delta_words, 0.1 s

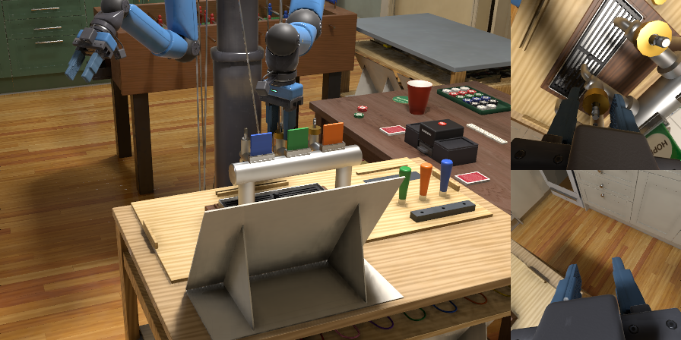R -443 496 1684, -33 64 -69, -90 0 43, 42. L 65 591 1541, 0 100 0, 74 0 -67, 40. Base. Camera 838, 0 41 91, 100 -1 0

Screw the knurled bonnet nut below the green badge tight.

R right 0 L right 0 tipaway 0 close 40 B500500500
